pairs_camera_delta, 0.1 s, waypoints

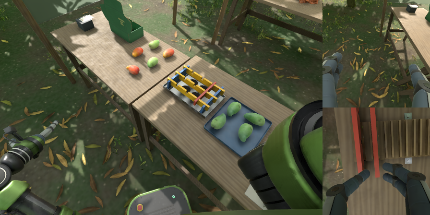R 860 139 754, 12 70 71, -69 57 -45, 24, tips 0 -21 146, 12 21 147, -12 20 147. L -490 100 608, -48 -24 84, 81 -49 32, 126, tips 0 75 145, 12 -74 147, -12 -74 147. Base. Head -16 57. Camera 808, 0 -55 -84

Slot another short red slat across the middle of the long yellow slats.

R: position x=+25 y=+32 z=-6 rotation rx=+1.2 ry=+3.9 rz=-1.3 grip=+1 thumb thumb_x=+0 thumb_y=+0 thumb_z=+0 index index_x=+0 index_y=+0 index_z=+0 middle middle_x=+0 middle_y=+0 middle_z=+0 | L: position x=+0 y=+0 z=+0 | base forward=+0 left=+0 turn_left=+0.0 | head pan=+0.5 tilt=+0.0
